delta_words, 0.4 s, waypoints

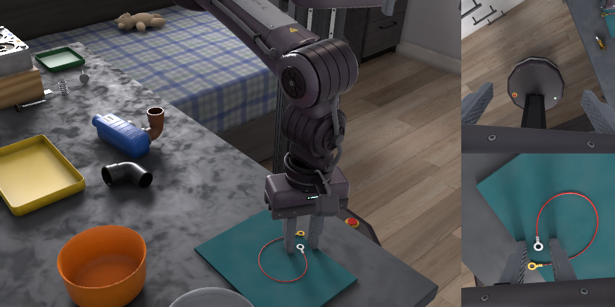R 109 546 564, 0 100 0, -97 0 -22, 28. L 293 237 745, 0 100 0, -99 0 -10, 110. Camera 564, 0 56 83, 100 0 0

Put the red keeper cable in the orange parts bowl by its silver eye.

R down 4 away 1 tipaway 0 L right 0 tipaway 0
